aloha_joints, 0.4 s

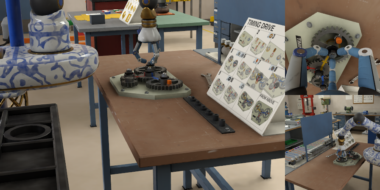R joints -62 53 -54 114 62 47 -12, 454 145 63, 0 0 -100, 95 -30 0, 27, tips 0 -21 132, 19 11 133, -18 10 133. Torso joints 577. Base. Camera 34 -1599 452, 21 94 -28, 97 -22 -3
[-1.081, 0.933, -0.940, 1.996, 1.087, 0.827, -0.206, 0.19, 0.000, -0.021, 0.132, 0.019, 0.011, 0.133, -0.018, 0.010, 0.133, 0.577, 0.000, 0.000, 0.000]

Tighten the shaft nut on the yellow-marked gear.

[-0.960, 0.831, -0.768, 1.994, 0.922, 0.709, -1.013, 0.19, 0.000, -0.020, 0.132, 0.019, 0.011, 0.133, -0.019, 0.010, 0.133, 0.578, 0.000, 0.000, 0.000]
